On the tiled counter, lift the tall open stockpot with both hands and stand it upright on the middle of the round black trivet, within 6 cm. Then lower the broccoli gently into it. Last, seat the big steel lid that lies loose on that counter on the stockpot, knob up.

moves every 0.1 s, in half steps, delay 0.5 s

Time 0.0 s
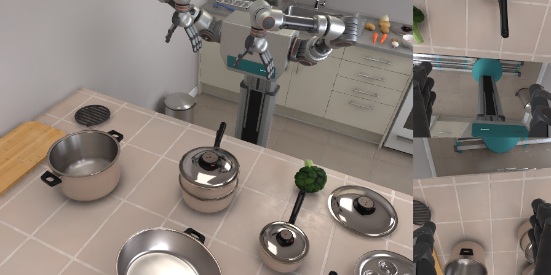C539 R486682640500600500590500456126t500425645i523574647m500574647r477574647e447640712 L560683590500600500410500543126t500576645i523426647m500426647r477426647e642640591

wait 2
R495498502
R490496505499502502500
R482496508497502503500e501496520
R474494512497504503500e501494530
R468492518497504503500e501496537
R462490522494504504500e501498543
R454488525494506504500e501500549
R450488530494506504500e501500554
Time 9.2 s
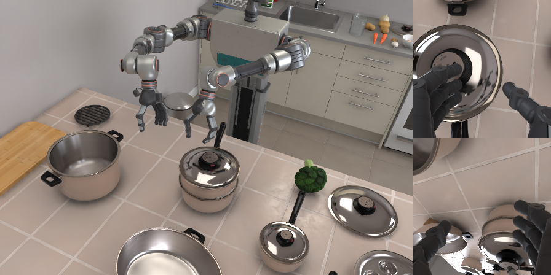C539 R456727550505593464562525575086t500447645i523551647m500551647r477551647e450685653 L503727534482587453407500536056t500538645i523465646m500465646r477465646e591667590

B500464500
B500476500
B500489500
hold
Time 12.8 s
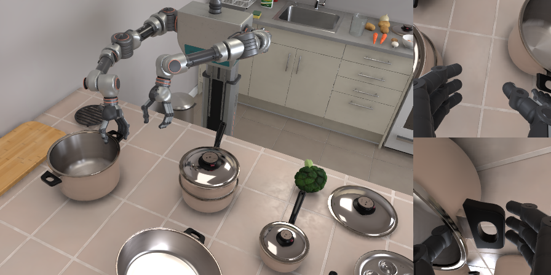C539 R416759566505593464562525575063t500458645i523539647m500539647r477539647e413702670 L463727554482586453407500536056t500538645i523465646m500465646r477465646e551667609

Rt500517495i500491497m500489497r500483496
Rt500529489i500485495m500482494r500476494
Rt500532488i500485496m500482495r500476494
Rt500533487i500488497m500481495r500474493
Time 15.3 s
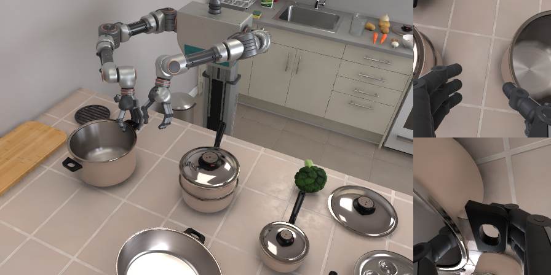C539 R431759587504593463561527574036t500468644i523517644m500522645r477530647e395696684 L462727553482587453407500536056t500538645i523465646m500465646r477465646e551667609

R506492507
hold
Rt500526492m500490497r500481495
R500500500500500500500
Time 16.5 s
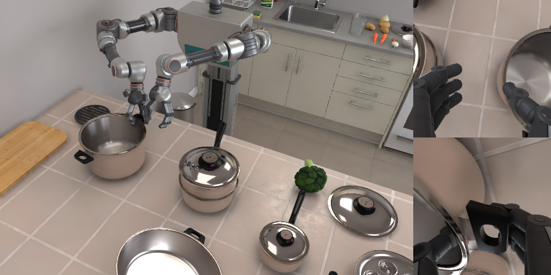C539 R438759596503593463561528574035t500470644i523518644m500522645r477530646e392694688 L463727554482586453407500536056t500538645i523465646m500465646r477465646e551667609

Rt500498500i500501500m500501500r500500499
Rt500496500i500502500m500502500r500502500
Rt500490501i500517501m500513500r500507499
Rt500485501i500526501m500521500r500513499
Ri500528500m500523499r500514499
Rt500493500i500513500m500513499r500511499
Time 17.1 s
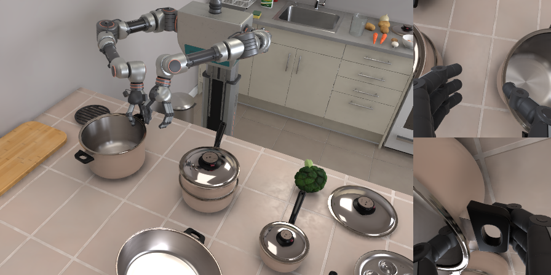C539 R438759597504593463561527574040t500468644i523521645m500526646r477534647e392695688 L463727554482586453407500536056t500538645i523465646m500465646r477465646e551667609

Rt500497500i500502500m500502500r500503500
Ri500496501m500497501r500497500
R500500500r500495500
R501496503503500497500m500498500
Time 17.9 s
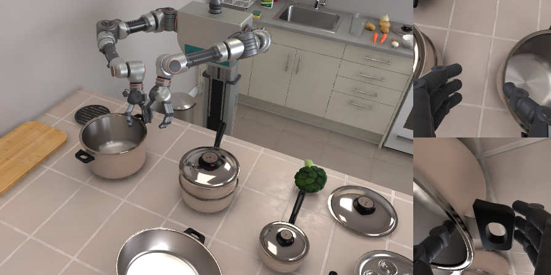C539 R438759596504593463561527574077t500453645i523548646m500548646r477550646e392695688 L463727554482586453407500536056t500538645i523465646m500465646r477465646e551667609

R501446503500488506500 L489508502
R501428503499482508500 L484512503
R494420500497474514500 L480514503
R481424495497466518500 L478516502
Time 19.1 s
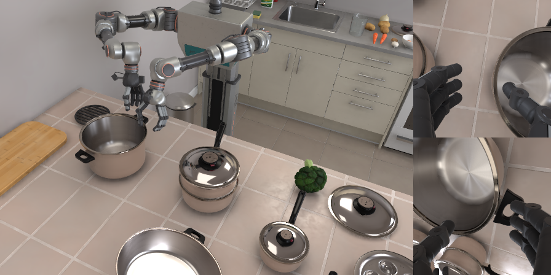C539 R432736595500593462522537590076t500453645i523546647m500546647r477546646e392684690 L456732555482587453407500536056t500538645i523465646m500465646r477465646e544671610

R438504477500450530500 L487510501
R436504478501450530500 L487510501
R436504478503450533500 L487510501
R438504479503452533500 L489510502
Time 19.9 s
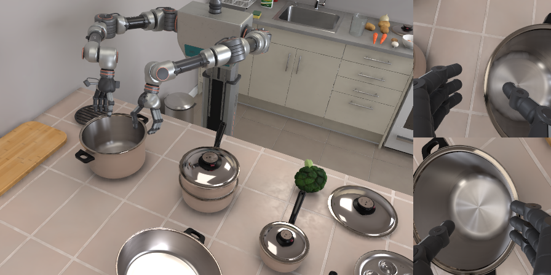C539 R403738585491590458438528573076t500453645i523546647m500546647r477546646e391688691 L451736555482587453407500536056t500538645i523465646m500465646r477465646e538675612

R478500492501482513500 L496504500
hold
hold
hold
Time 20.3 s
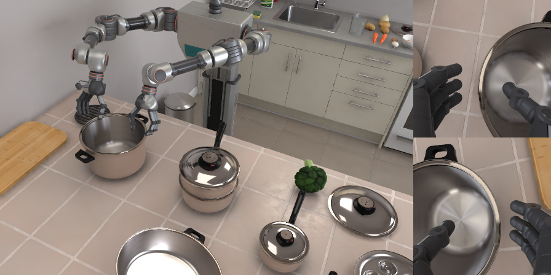C539 R390739581486588456413510548076t500453645i523546647m500546647r477546646e392689689 L448738555482587453407500536056t500538645i523465646m500465646r477465646e535677613

R500500500
hold
L499498502
hold
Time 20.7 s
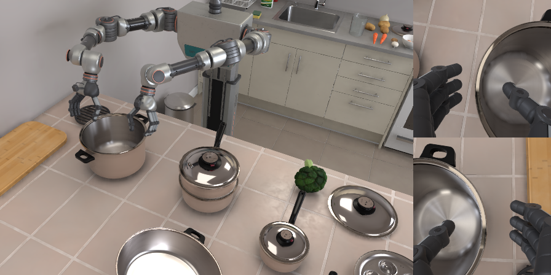C539 R385740579484588455406501535076t500453645i523546647m500546647r477546646e392690688 L447739556482587453407500536056t500538645i523465646m500465646r477465646e534678613

hold
hold
R505516504497498501500t500503500i500497500m500496500r500495501 L507518505501498498500
R510536508497498503500t500508500i500491500m500490500 L512538509
R506552507t500509500i500490499m500495500r500495500 L509554505500498500500
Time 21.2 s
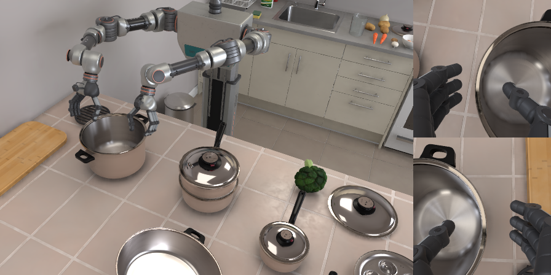C539 R385739579483587454407501536076t500453645i523546647m500546647r477546646e392690688 L447739556482586453407500536056t500538645i523465646m500465646r477465646e534678613

R501558503t500504500i500495500m500495500r500495500 L501560503
R500556500t500504500i500497500m500496500r500495500e500516500 L500558500
R500550500t500501500i500499500m500499500r500499500e501514496 L500550500
R500536500t500507500i500496500m500497500r500498500 L500538500
R500528500t500502500i500499500m500499500r500498500 L500530500
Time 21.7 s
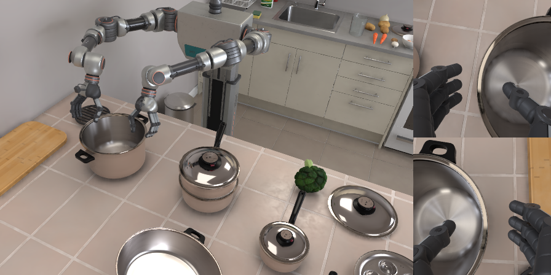C539 R386743580483587453406500535070t500455645i523543647m500543647r477543647e391691690 L448743557483587453406501535056t500538645i523465646m500465646r477465646e535679612

R500516500t500506500i500497500m500496500r500496500 L500516500
R500506500t500499500i500501500m500499500r500498500
hold
hold
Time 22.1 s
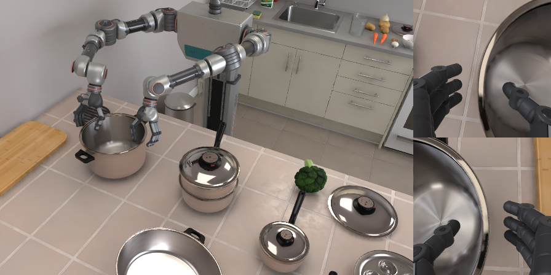C539 R387755580483587453406500535059t500460645i523537647m500537647r477538647e391696690 L449755557483587453406500534056t500538645i523465646m500465646r477465646e535685612

R512498513500502500500 L508500507500504500500
R519498524500504500500 L515498512502506501500
R514500518500504500500 L512498509
L505498504500502500500
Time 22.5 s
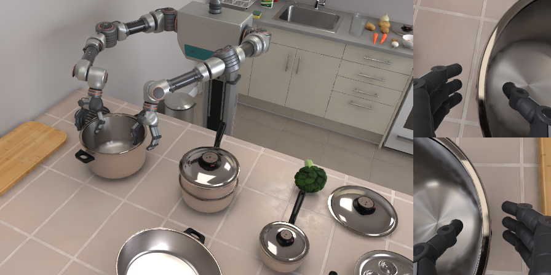C539 R387759580483587453406500535053t500464645i523535647m500535647r477536647e391698689 L449759557483587453406500534056t500538645i523465646m500465646r477465646e534687612

hold
hold
hold
hold
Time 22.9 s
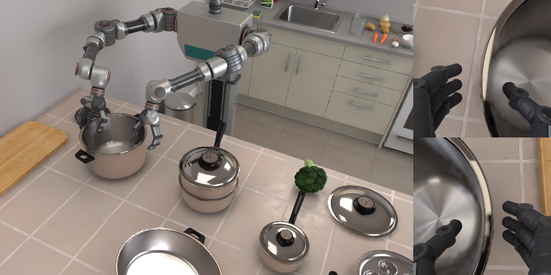C539 R389759583482586453407500537055t500463645i523536647m500535647r477536647e389696691 L451759558482587454407500537056t500538645i523465646m500465646r477465646e537686610

Rt500505500i500495500m500495500r500495500 Lt500495500i500505500m500505500r500505500
hold
Rt500505500i500495500m500495500r500495500 Lt500495500i500505500m500505500r500505500
Rt500505500i500495500m500495500r500495500 Lt500495500i500505500m500505500r500505500
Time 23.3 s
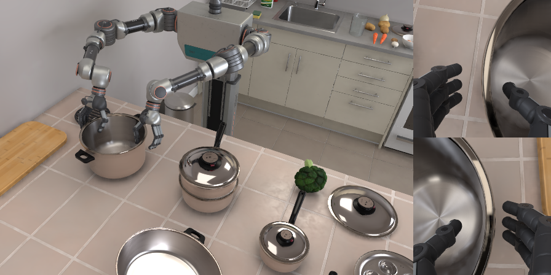C539 R389759583482587453407500537055t500463645i523536647m500535647r477536647e389696692 L451759559481587454407500537056t500538645i523465646m500465646r477465646e537685610

Rt500505500i500495500m500495500r500495500 Lt500495500i500505500m500505500r500505500
Rt500505500i500495500m500495500r500494500 Lt500495500i500505500m500505500r500505500
Rt500505500i500495500m500495500r500494500 Lt500495500i500505500m500505500r500505500
Rt500506500i500495500m500495500r500494500 Lt500495500i500505500m500505500r500505500
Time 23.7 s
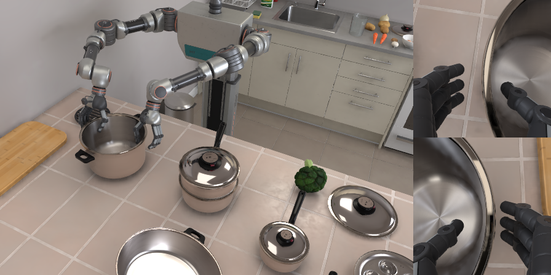C539 R389759583482587453407500537048t500466645i523532647m500532647r477532647e389696692 L451759559481587454407500537049t500534645i523468647m500468647r477468647e537685610

Rt500506500i500495500m500495500r500494500 Lt500495500i500505500m500505500r500505500
Rt500505500i500495500m500495500r500494500 Lt500495500i500505500m500505500r500505500
Rt500505500i500495500m500495500r500494500 Lt500495500i500505500m500505500r500505500
Rt500505500i500495500m500495500r500494500 Lt500495500i500505500m500505500r500505500
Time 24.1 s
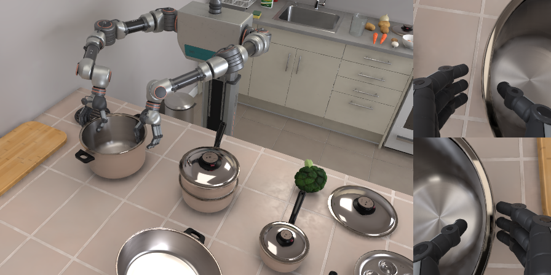C539 R389759583482587453407500537038t500471645i523527647m500526647r477526647e389696692 L451759559481587454407500537038t500530645i523474647m500474647r477474647e537685610

Rt500505500i500495500m500495500r500494500 Lt500495500i500505500m500505500r500505500
Rt500505500i500495500m500495500r500494500 Lt500499500i500505500m500505500r500505500
Rt500505500i500495500m500495500r500494500 Lt500501500i500505500m500505500r500505500
Rt500505500i500495500m500495500r500494500 Li500505500m500505500r500505500
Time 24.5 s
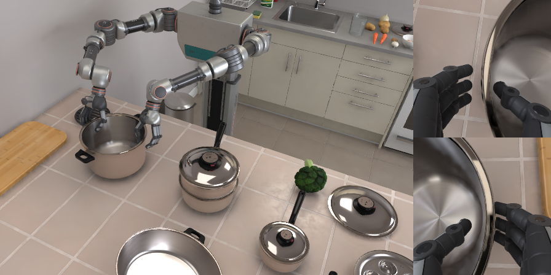C539 R389759583482587453407500537026t500477645i523521647m500521647r477519647e389696692 L451759559481587454407500537027t500524645i523479647m500479647r477479647e537685610

Rt500505500i500495500m500495500r500494500 Li500505500m500505500r500505500
Rt500505500i500494500m500494500r500494500 Li500505500m500505500r500505500
Rt500505500i500499500m500494500 Li500505500m500505500r500505500
Rt500505499i500500499m500499499 Li500505500m500505500r500505500
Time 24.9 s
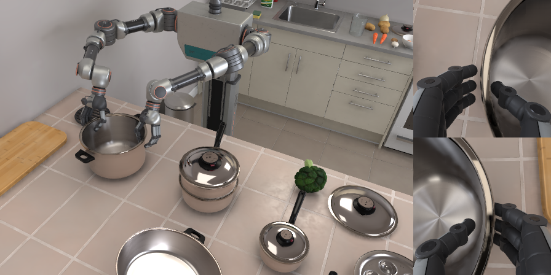C539 R389759583482587453407500537015t500482645i523515647m500515647r477513647e389696692 L451759559481587454407500537019t500521645i523485647m500485647r477485647e537685610

Rt500505500m500500499r500498499 Lt500496499i500502499m500502499r500502499
Rt500505498i500495498m500495498r500495498 Lt500485495i500506497m500506497r500506497
Rt500516491i500488495m500487495r500489494 Lt500495500i500502500m500502500r500502500
Rt500526483i500481492m500481492r500482491 Lt500490497i500505499m500505499r500505499
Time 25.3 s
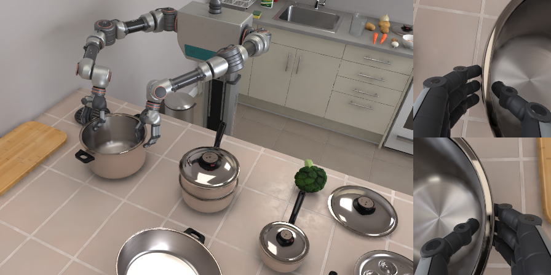C539 R389759583482587453407500537004t500488645i523511648m500510647r477506647e389696692 L451759559481587454407500537014t500522645i523491647m500491647r477491647e537685610

Rt500529480i500481492m500481491r500482490 Lt500480490i500509496m500509496r500509496
Rt500527482i500484493m500483492r500484492 Lt500471483i500515492m500515492r500515492
Ri500484493 Lm500512493r500511493
Rt500528480i500483492m500482491r500483491 Lt500472484i500516492m500513493r500508496
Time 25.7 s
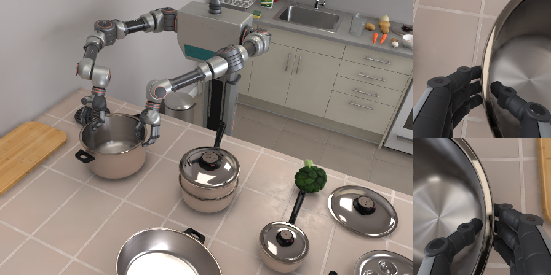C539 R389759583482587454407500537000t500492645i523511647m500509647r477505647e389696692 L450759559481587454407500538005t500519644i523496645m500496645r477496645e537685610

Lr500507497
hold
hold
R499480502 L503482499
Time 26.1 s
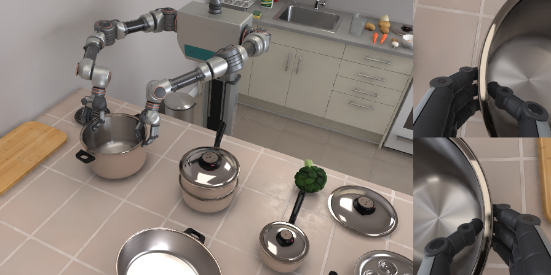C539 R389759583482587454407500537000t500492644i523509646m500507646r477503646e389696692 L450759559481587454407500537000t500515643i523498645m500500644r477505642e537685610

R499464502 L503464499
R505442504500502500500r500485492 L506442496499504502500
R515426510498506499500 L514432497499506502500
R533432515497512501500 L525432490497512501500
R545450517497516501500 L530448482497516501500
R544468514497516501500 L529468479499516502500t500473485i500517490
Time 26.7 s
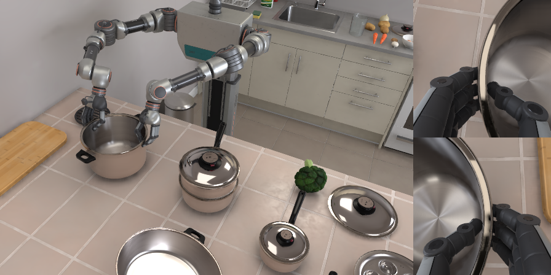C539 R390759583482587454407500537000t500492644i523509646m500506646r477502646e389696692 L450759559482587454407500537000t500515643i523498645m500500644r477505642e537685610

R536480511498514499500 L524480481499514502500
R521486508 L515484489497510501500
hold
hold
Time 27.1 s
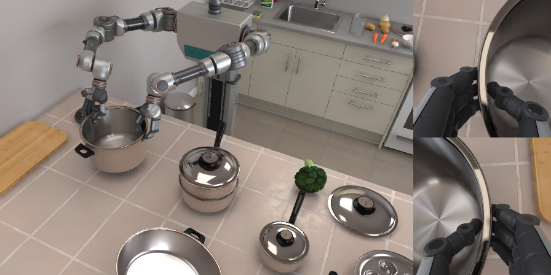C539 R392748584480587455409500541000t500492644i523508646m500506646r477502646e389690692 L452748557480587455409500542000t500515643i523498646m500500644r477505642e541680609

hold
hold
R503490503499500502500 B500502493
B500505482
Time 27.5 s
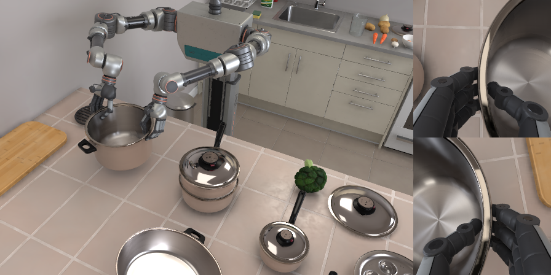C539 R400745586476587457413500550000t500491644i523508646m500506646r477502646e391686691 L457745553475587458413500550000t500515643i523498646m500500644r477505642e548679606

B500509468
B499512456
R497488507r500486494 B499515445
B499517437
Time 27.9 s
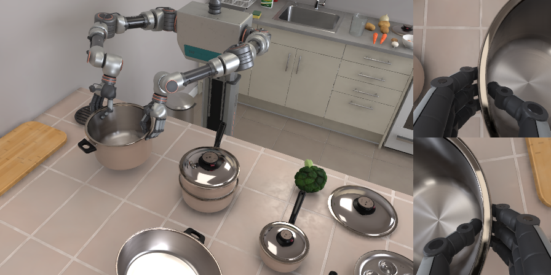C539 R399745586476587457413500550000t500491644i523508646m500506646r477502646e391686691 L456745553475587458414500550000t500515643i523498646m500500644r477505642e548679606

B497519430
B496520426
B496521424
B494520425
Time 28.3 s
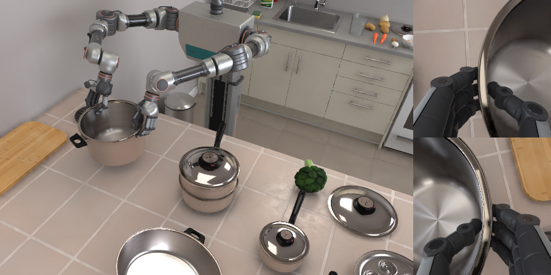C539 R390745596471587460418500557000t500491644i523508646m500506646r477502646e391686702 L444745558472587460418500558000t500515643i523498646m500500644r477505642e540679604

B493518429
Li500518490m500513494r500507496 B493516434
B493514441
B493512451
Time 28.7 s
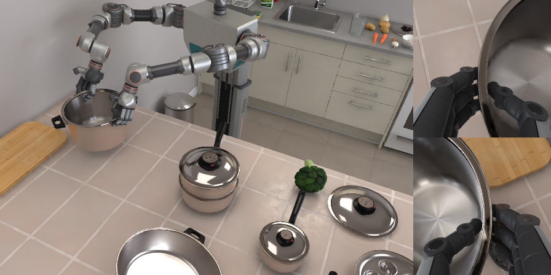C539 R372745625464587467432500573000t500491644i523508646m500506646r477502646e394686728 L417745577464587467432500573000t500515643i523498646m500500644r477505642e520679602

B494509463
B497506475
B499502487
hold
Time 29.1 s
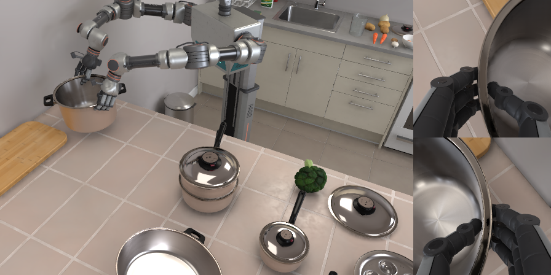C539 R361745660458587475449500586000t500491644i523508646m500506646r477502646e405686756 L394745604458587475449500586000t500515643i523498646m500500644r477505642e500679605

hold
hold
hold
hold
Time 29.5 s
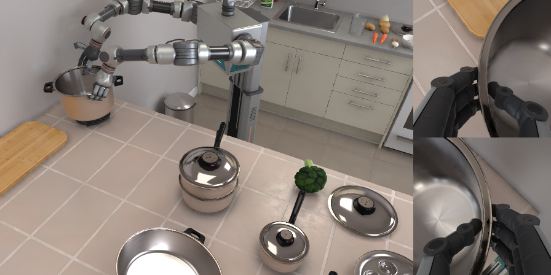C539 R359745682455587480460500592000t500491644i523508646m500506646r477502646e413686771 L385745621455587480460500592000t500515643i523498646m500500645r477505642e490679610

Li500518489m500513493
hold
hold
hold
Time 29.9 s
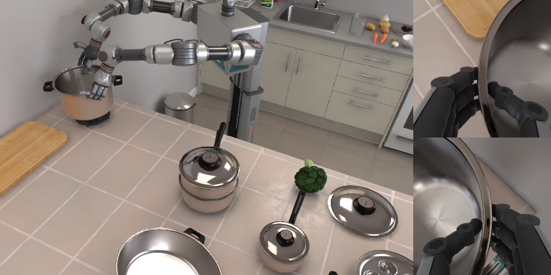C539 R358745682455587481460500592000t500491644i523508646m500506646r477502646e414686772 L384745622455587481461500592000t500515643i523498646m500500645r477505642e489679610

R517506496500500500500 L517506496500500500500
R526520488 L526522488
R521530489 L521528489
R512528496 L513526494
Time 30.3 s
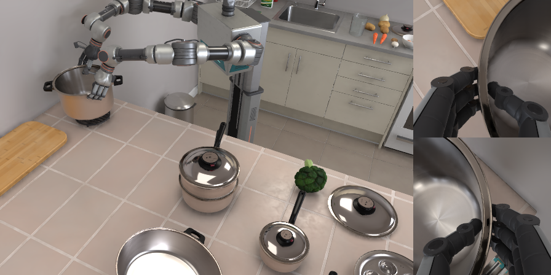C539 R358745682455587481460500592000t500491644i523508646m500506646r477502646e414686771 L384745622455587481461500592000t500515643i523498646m500500645r477505642e489679610

R506520500 L506522500
R505514504 L505514504
L505504504
hold
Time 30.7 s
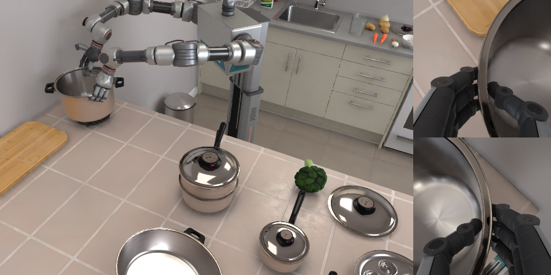C539 R360748681455587481461500592000t500491644i523508646m500506646r477502646e414687770 L386748621455587480460500592000t500515643i523498646m500500645r477505642e490680608

R502496501 Lt500473486i500518489
hold
hold
R504492501500500500500 L504492501500500500500
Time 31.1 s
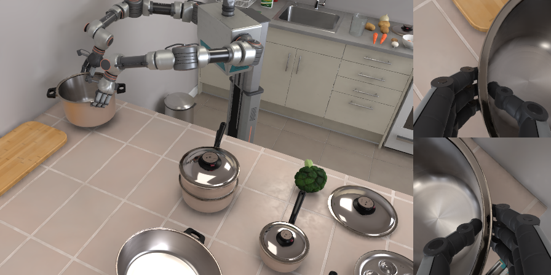C539 R361754680455587481461500592000t500492644i523508646m500506646r477502647e413690769 L387754620455587481460500592000t500515643i523499645m500500645r477505642e491682607

hold
hold
hold
hold
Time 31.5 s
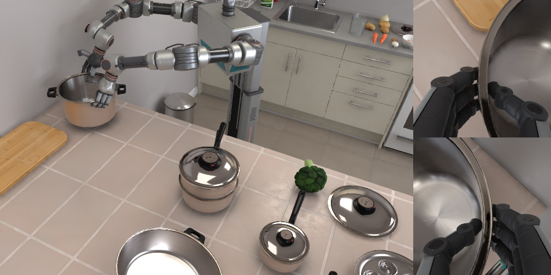C539 R362754680455587481461500592000t500491644i523508646m500506646r477502647e413690770 L387755620455587480460500592000t500515644i523499645m500500645r477505642e491683607

L506492502500500500500
R506492502500500500500
L504492501
R504492501
hold
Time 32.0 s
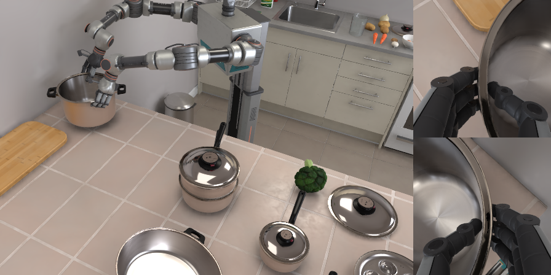C539 R361754680455587481461500592000t500491644i523508646m500506646r477502647e413690770 L387754620455587480460500591000t500515644i523499645m500500645r477505642e491682607

hold
hold
R504498501t500523486i500488494m500487494r500489494 L502498501t500480490i500514492m500510494r500506496
Rt500508496i500496498m500495498r500496498 Lt500493498i500505498m500504499r500502499
Rt500499500i500501500m500501500r500501500 Lt500501500i500499500m500499500r500499500
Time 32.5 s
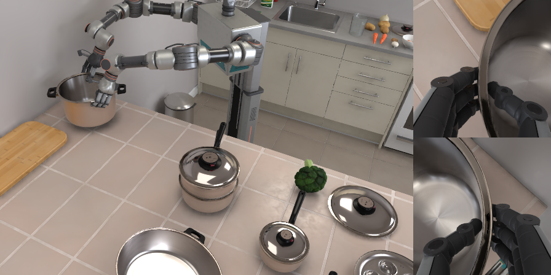C539 R362754680455587481461500592000t500492644i523508646m500506646r477502647e413690769 L387754620455587480459500591000t500515644i523499645m500500645r477505643e491682607

Rt500499500i500501500m500501500r500501500 Lt500501500i500499500m500499500r500499500
R502498501t500499500i500502500m500502500r500502500 Lt500501500i500498500m500498500r500498500
Rt500498500i500502500m500502500r500502500 Lt500502500m500498500r500498500
Rt500494500i500505500m500506500r500507500 L502500501t500506500i500493500m500492500r500492501
Rt500487500i500511500m500511500r500516500 Lt500513500i500482500m500481501r500481502
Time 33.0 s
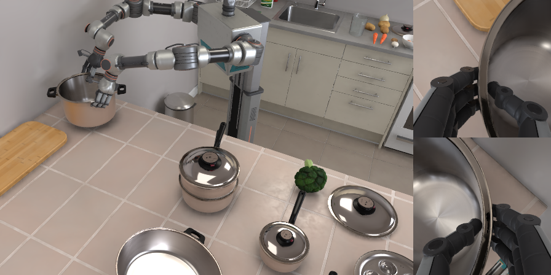C539 R362754680455587481461500592000t500491644i523509646m500507647r477503647e413690769 L387754620455587480459500591000t500516644i523498646m500499645r477504643e490683607

Rt500483500i500515500m500516500r500518499 Lt500517500i500481500m500481501r500474503
Rt500481501i500518501m500518500r500520500 Lt500519500i500479501m500479501r500473503
Rt500482500i500517500m500518500r500519500 Lt500515501i500481501m500481501r500478502
Rt500489500i500511500 Lt500509500m500486500
Lt500503500
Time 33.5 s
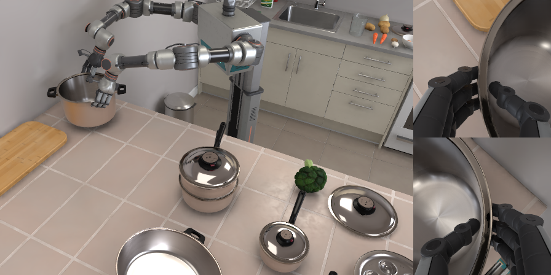C539 R362754681455587481461500592005t500487644i523512646m500510647r477506647e413690770 L388754620455587480460500591006t500519644i523495646m500496645r477500643e490682607

Lt500499500r500497500
R500496500 L500496500t500497500
R498474499500498500500 L500476500500502500500r500499500
R498448499 L500450500
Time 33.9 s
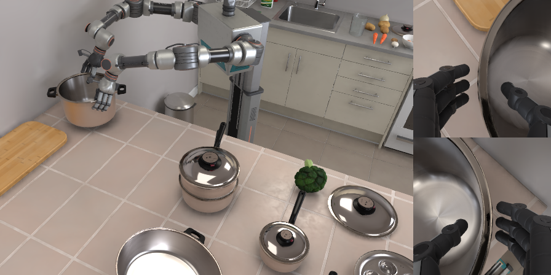C539 R362754681455587481461500592043t500469645i523531647m500529647r477528647e413690770 L388754620455587480460500591048t500538645i523471647m500472647r477472647e491682607

R499424502 L500424500
R501408503 L502408501
R502406501 L502406501
R500418500 L500416500
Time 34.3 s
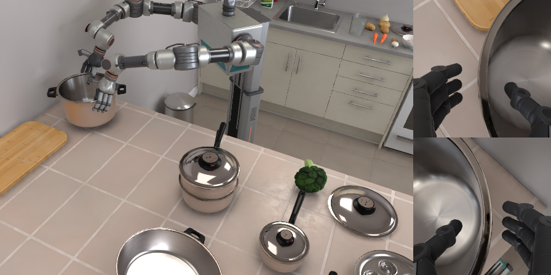C539 R362754681455587481461500592055t500463645i523536647m500536647r477535647e413690770 L388754620455587480460500591058t500540645i523464647m500464646r477465647e491682607

R498452499 L498450499
R499484497
hold
R498502499
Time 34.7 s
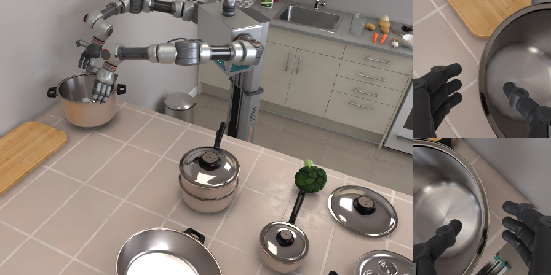C539 R362739681455587481460500592055t500463645i523536647m500536647r477536647e414683771 L388739620455587481460500592057t500538645i523464647m500464646r477465647e492676607

hold
hold
B499501502
B496505509
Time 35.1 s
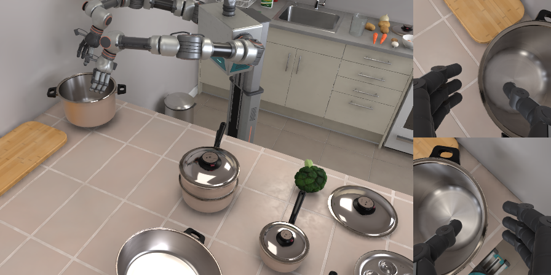C539 R362727681455587481460500592055t500463645i523536647m500536647r477536647e415678770 L388727620455587481460500592057t500538645i523464647m500464646r477465647e493671608

B491512519
B486519529
B482526539
B479532548
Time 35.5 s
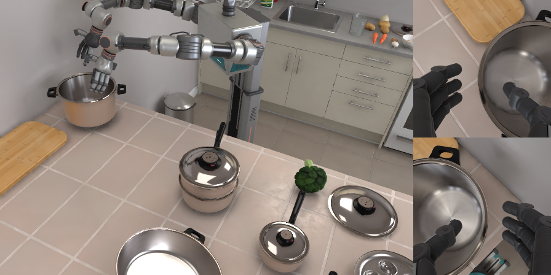C539 R362727681455587481460500592055t500463645i523536647m500536647r477536647e415678770 L388728620455587481460500592057t500538645i523464647m500464646r477465647e493671608

B476538556
B475545562
B474551568
B474556573
